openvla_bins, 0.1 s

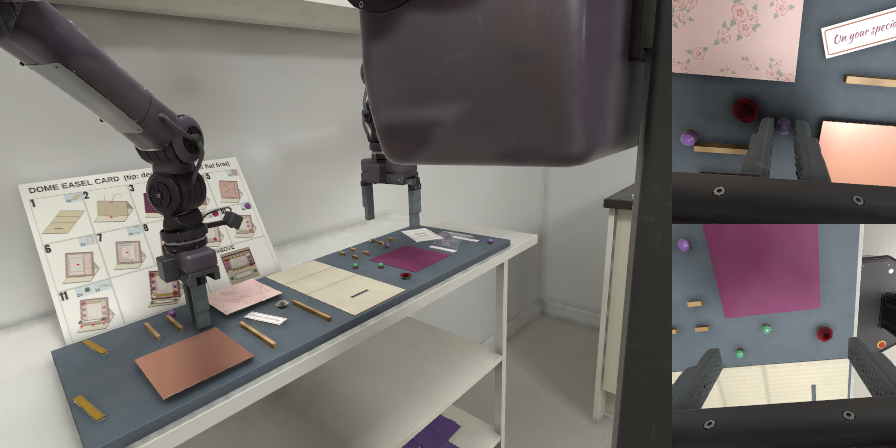R 112 -13 822, 8 97 24, 65 13 -75, 110. L -222 152 656, 9 97 23, 65 12 -75, 17. Base. Camera 1221, -8 -97 -24

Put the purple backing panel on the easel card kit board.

128 128 128 128 128 128 255 136 118 129 129 128 128 63 128 128 128
